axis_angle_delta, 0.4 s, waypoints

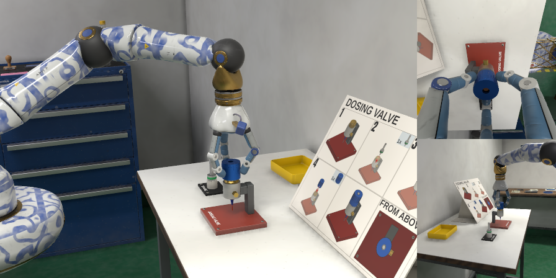R 589 -173 949, 0 0 -100, -79 61 0, 42, tips 0 -29 146, 24 14 147, -26 15 146. Camera 144 -1215 1351, 34 90 -28, 93 -36 -4

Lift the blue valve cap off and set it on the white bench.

position: 0.0 0.0 0.0; rotation: 0.00 0.00 1.00 5.3; gripper: 3.0; thumb: 0.0 0.6 -0.2; index: -0.8 -0.4 -0.2; middle: 0.6 -0.4 -0.2
